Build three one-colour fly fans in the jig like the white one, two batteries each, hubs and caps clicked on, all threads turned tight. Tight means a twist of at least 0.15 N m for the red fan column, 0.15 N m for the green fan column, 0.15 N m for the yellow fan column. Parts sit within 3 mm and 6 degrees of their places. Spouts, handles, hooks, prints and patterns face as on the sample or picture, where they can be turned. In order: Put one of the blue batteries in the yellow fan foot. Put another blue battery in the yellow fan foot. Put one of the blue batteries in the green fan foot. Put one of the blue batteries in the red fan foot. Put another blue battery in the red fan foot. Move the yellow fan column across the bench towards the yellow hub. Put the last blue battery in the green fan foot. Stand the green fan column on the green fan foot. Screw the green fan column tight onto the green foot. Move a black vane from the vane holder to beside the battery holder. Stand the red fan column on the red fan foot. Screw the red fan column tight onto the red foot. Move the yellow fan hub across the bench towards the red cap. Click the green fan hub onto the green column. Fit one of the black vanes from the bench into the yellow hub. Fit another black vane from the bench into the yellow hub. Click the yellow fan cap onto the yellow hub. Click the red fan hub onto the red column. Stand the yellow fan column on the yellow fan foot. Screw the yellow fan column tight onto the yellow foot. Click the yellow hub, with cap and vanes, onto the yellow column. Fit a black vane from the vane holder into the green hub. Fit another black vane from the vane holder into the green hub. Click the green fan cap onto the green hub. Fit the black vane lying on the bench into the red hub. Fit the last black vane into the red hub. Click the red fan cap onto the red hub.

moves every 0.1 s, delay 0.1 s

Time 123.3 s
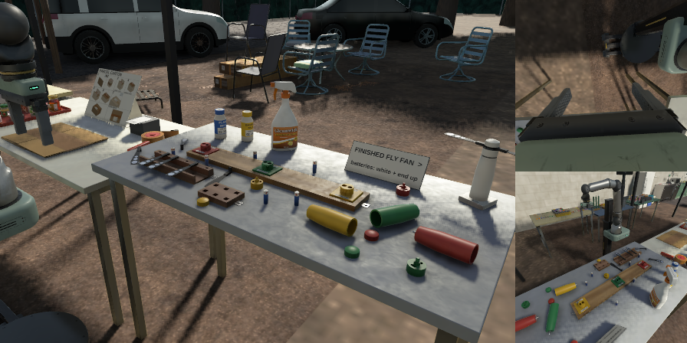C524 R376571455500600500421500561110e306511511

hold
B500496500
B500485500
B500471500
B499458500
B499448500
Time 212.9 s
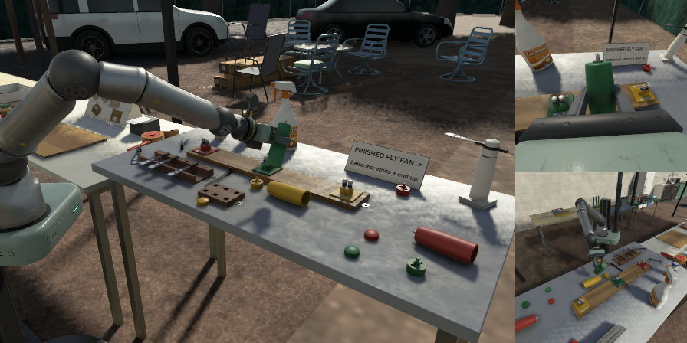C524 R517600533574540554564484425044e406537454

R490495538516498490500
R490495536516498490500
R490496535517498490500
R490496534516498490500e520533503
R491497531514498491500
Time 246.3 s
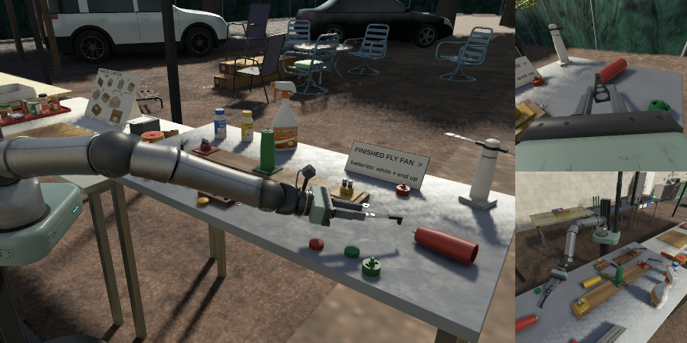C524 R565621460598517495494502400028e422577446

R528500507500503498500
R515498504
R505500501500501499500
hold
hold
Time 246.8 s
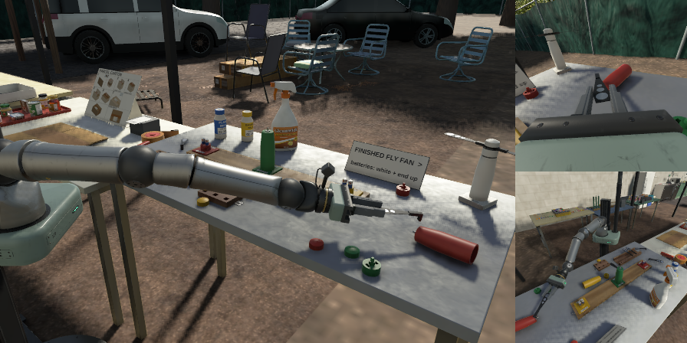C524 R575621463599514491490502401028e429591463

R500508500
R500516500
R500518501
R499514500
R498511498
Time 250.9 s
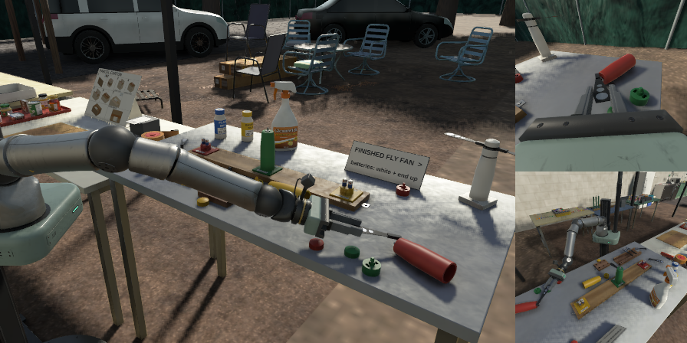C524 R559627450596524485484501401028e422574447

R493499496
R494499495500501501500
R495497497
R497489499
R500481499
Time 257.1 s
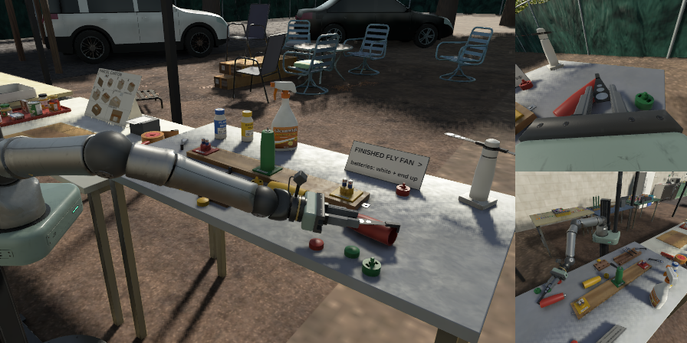C524 R558623455598514487486502401028e421576443

R498499508
hold
R500500500
hold
R500500501
R499500507
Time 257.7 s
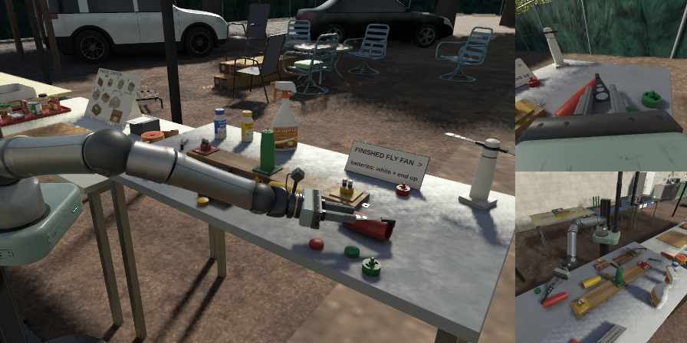C524 R557622459598514489488502401028e421575443

R499500514500499500500e502496507
R498500518500498500500e502496507
R496501518500498500500e501496505
R494501516500498500500
R492500514500498500500
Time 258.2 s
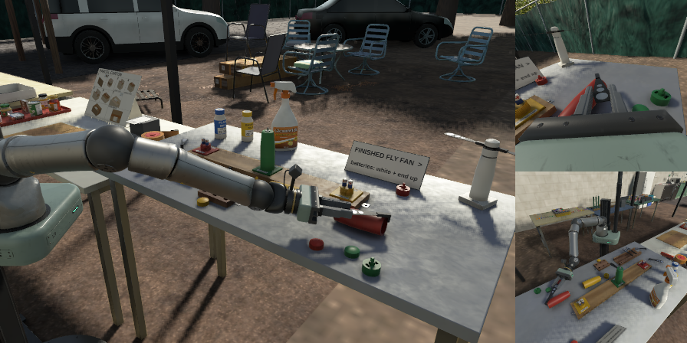C524 R556623466599514491490502401028e421573446

R490500512
R490499509500499500500
R494500505
R498500502
hold
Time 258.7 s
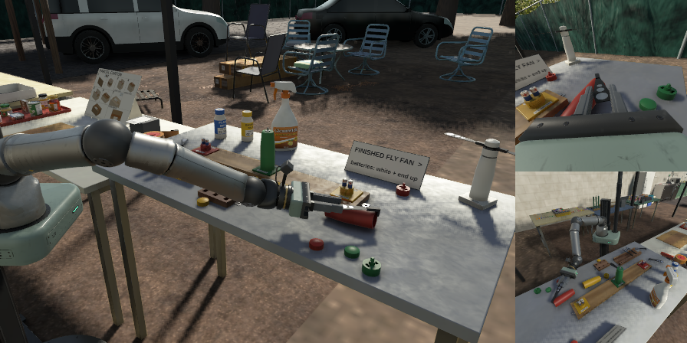C524 R551622471599514493492502400028e420570445

hold
hold
R496500501500499500500
R491500503
R489499503
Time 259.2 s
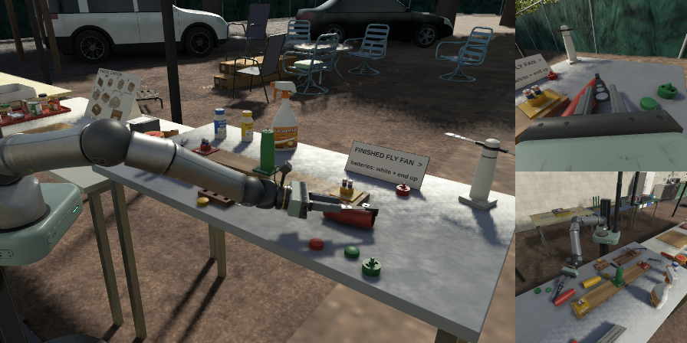C524 R550623472599514494493502400028e420570445

R490500503500499500500
R494499502
R498497501
R500493500500500501500
R500488499500500502500
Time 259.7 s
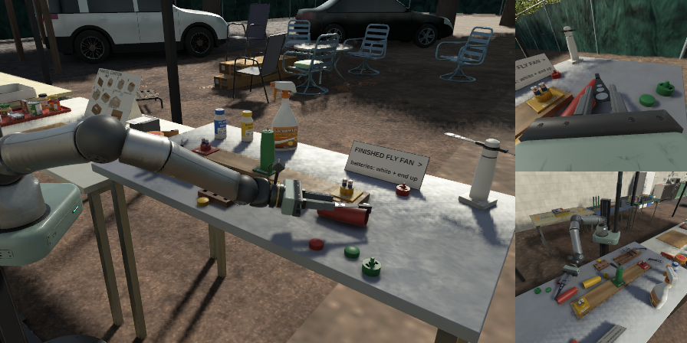C524 R546621473599514495494502400028e418567443

R501486500500500503500
R501489500
R500494500500500501500
R500499500
hold
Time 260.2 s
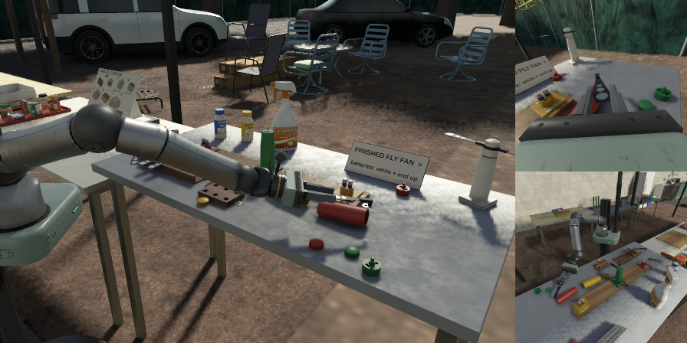C524 R547616473598517495494502400028e417562444

hold
R485494505499498503500
R469489510499496505500
R457486513498494507500
R452491516498492509500
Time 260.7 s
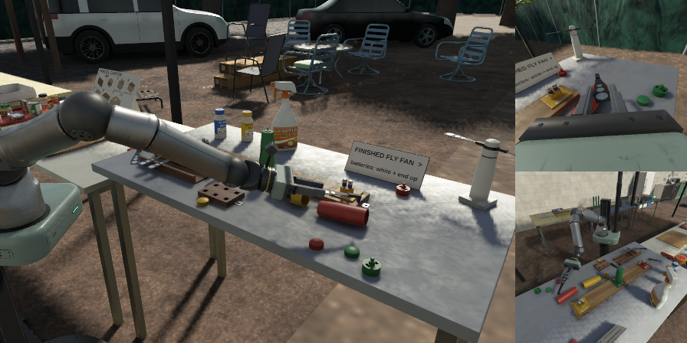C524 R538613476598522498498501400028e413555443

R447493518498492510500e468457499
R446497518498491509500e468461501
R446503518498491509500e470468498
R446508517498491509500e472475496
R447511518499490508500e475481495
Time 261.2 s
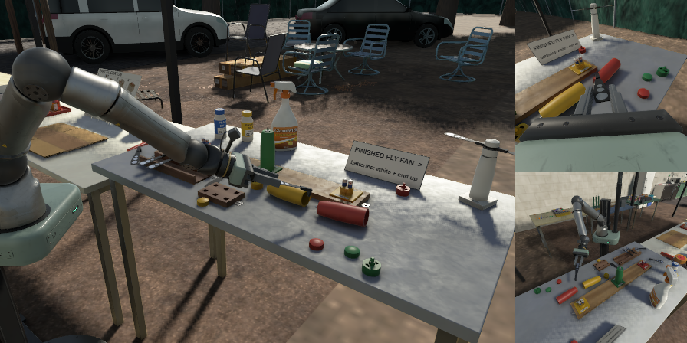C524 R509611485592538512514497401028e396534441

R451513517499490507500
R464516512499493505500
R480518507500496503500
R492512503
hold
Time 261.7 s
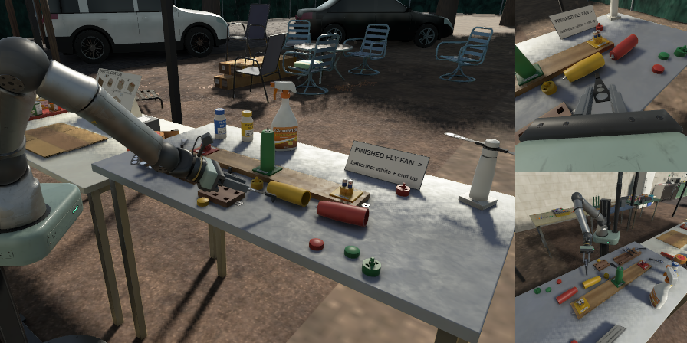C524 R490619491586546523527498404028e388529438

hold
hold
R500508500500500500509
R500516500
R500517500
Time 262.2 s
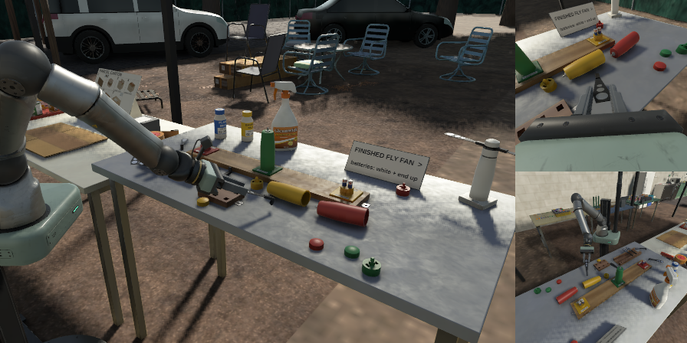C524 R489622492586546523527498404029e389531437

R497515499
R496514498
R496514498500499501509
R495514498
R495514498500500500500
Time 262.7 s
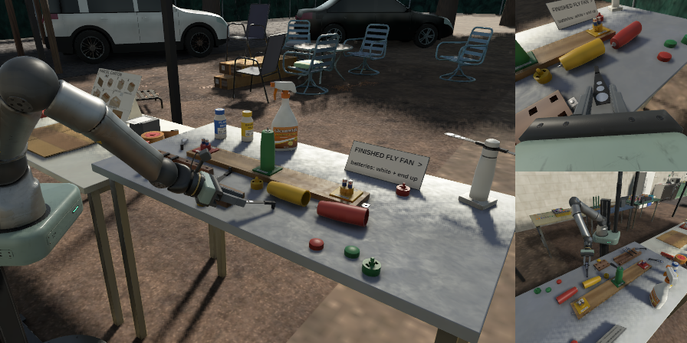C524 R488630491585547523527498404029e393537433

R495514498
R495513498
R495513498
R496512498
R498507499
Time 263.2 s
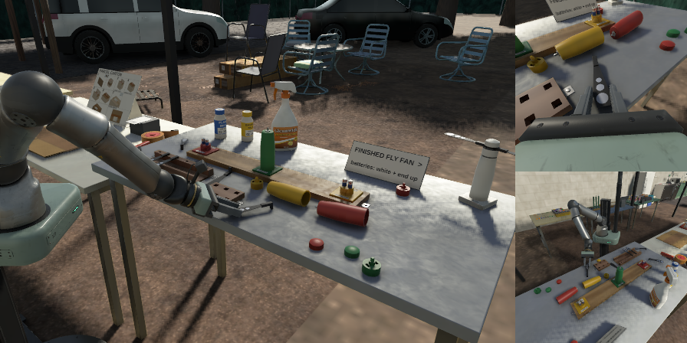C524 R485637490585546523527498404029e395543429

hold
hold
R500500500500500500516
hold
hold
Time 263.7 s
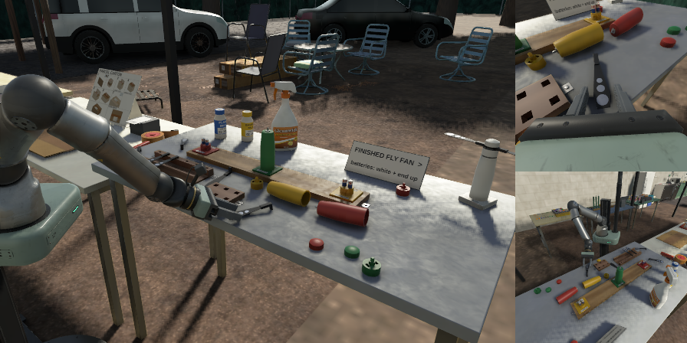C524 R485639490585546523527498404045e396544428

hold
R500498500
R500490500
R500482500
R500481500
R500483500e491482509
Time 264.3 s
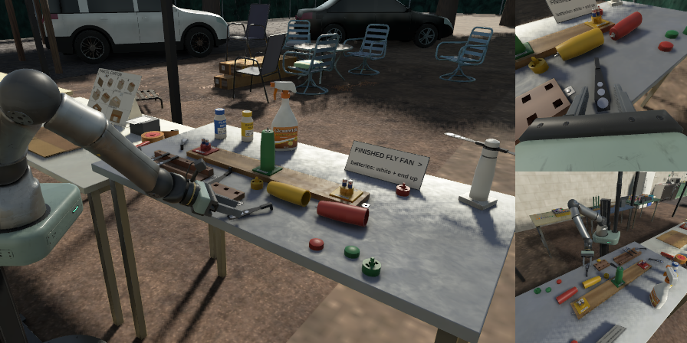C524 R485634490585546523527498404045e394541429

R500490500e495488507
Re498496503
hold
hold
R504498500494498500517
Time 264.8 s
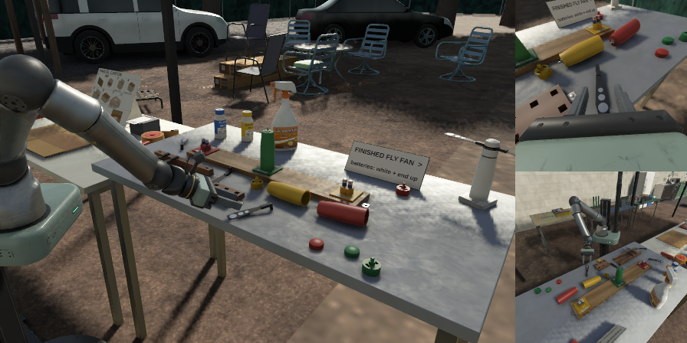C524 R485630489585547523527498404045e391536432

R508497499489496500500
R510497500486495500500
R510498499484494499500
R511497500483493499500
R511496499483493500500
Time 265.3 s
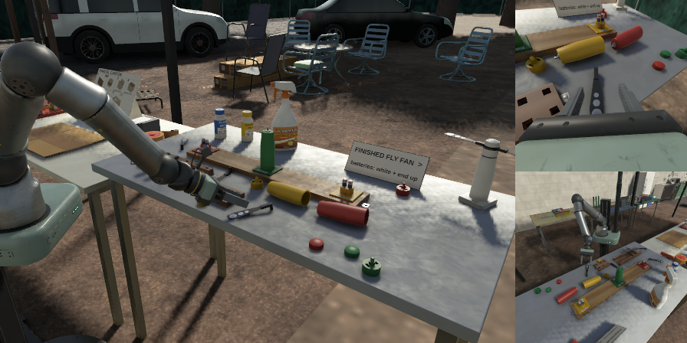C524 R489629489584550520534479408062e393531441

R512496499483493500500
R512496499483493501500
R511497499484492501500
R511496500484492501500
R512496499484493501500
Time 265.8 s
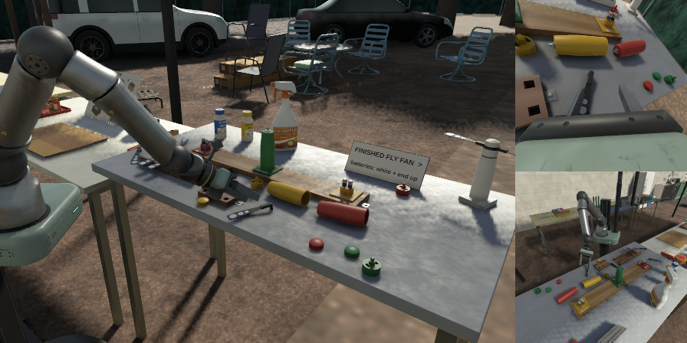C524 R495627489581556515547452426062e394525454

R511496500484492501500
R511497499484492501500
R512496499484492501500
R512496500484492501500
R511497499484492501500
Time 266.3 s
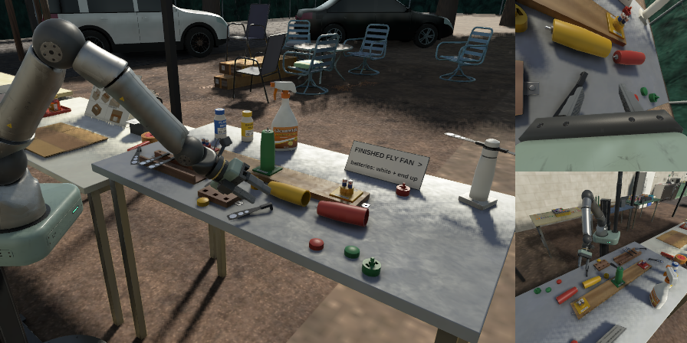C524 R502625489579561509557434451062e395523467

R512497499484491502500
R513497499484491502500
R514498499484491502500
R516498500484491502500
R518499499485491503500
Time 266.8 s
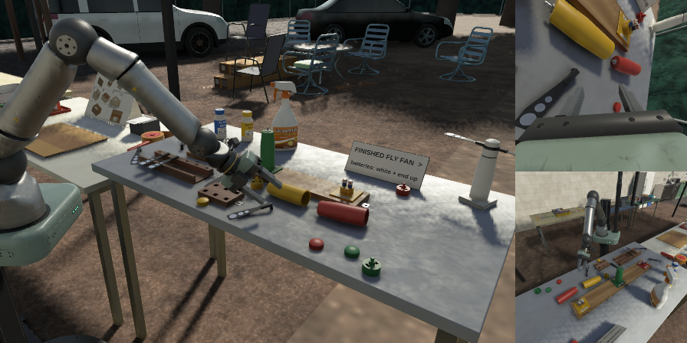C524 R508623488576565503565426484062e398523480

R520500499485491503500
R521500499485491503500
R521500500485490503500
R521501500485490503500
R521501499485490503500
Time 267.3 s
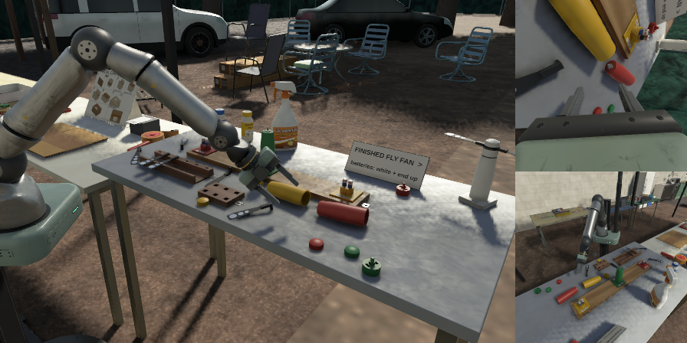C524 R519623488572570497569430517062e404530491

R521500500486490503500
R521500499486490504500
R521501499485490504500
R521501500486490504500
R521500499486490504500
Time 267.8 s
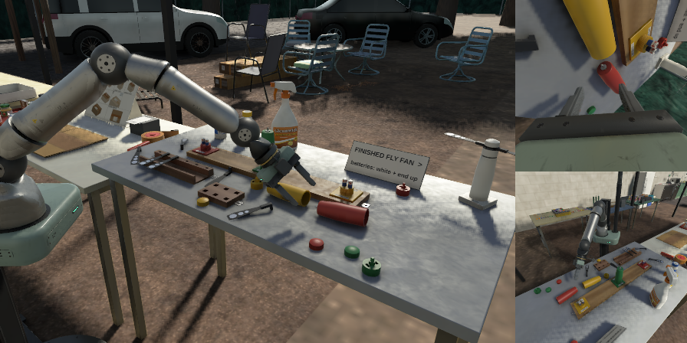C524 R531623488568573491567444549062e411539497

R522500498486489504500
R522500500486489505500
R521500499487489505500
R521501500487489505500
R520501499487490505500
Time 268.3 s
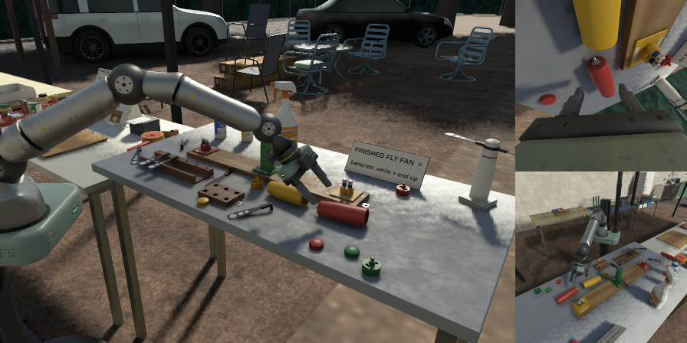C524 R543623487564576485558466574062e419552496

R517501500490492504500
R512499499493494502500
R506499499496496501500
hold
hold
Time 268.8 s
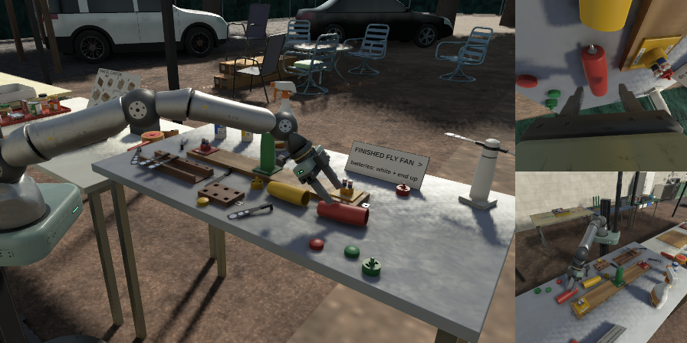C524 R550623487561577481549483586062e425565494

hold
R501510500500501500500
R501521500501502500500
R501525501
R500521500
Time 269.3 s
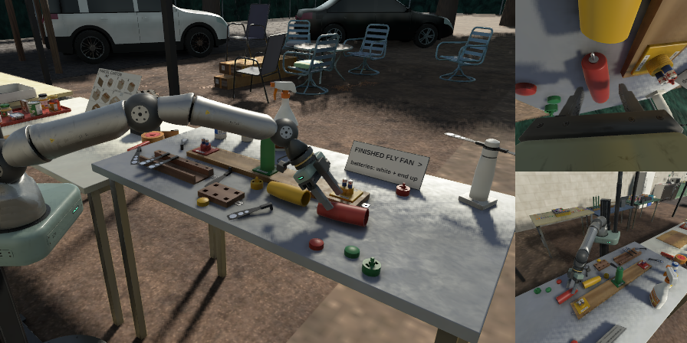C524 R551629487561577480550482585062e426568494

R500520500
R500517500
R500510500
hold
hold
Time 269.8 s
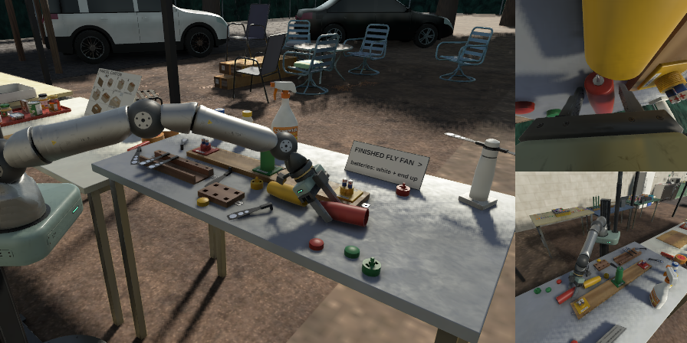C524 R551638487561577480550482585062e427572495

R500500500500500500470
R500500500
hold
hold
R500497500
R498484501500500501500
